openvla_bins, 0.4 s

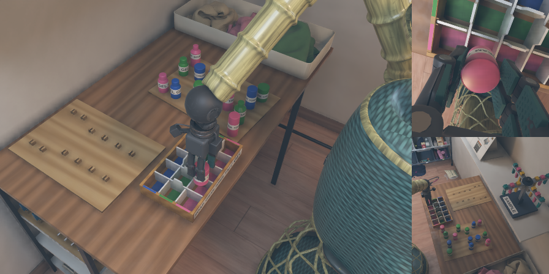R -12 81 990, -3 68 74, 51 -62 59, 43. Camera 1726, 3 -67 -74

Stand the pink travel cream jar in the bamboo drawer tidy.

126 139 141 128 128 128 92
